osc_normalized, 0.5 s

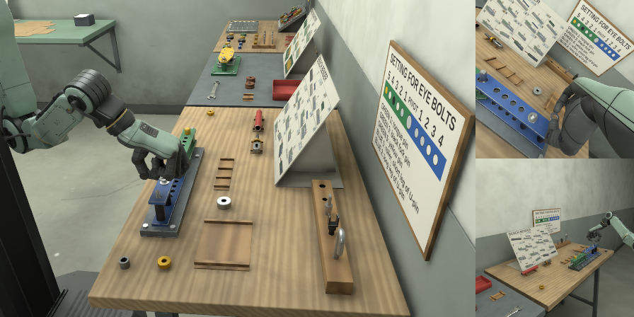R 495 -121 126, 1 1 -100, 100 10 1, 7, tips 22 36 129, 24 73 130, 8 53 79, -13 50 69. Base. Camera 750 -856 626, -10 86 -50, 99 11 -1

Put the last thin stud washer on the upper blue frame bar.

[-0.074, -0.123, -0.068, 0.002, 0.007, -0.099, 1.00, 0.000, 0.000, 0.000, 0.000, 0.000, 0.000, 0.000, 0.000, 0.000, 0.000, 0.000, 0.000, 0.000, 0.000, 0.000]
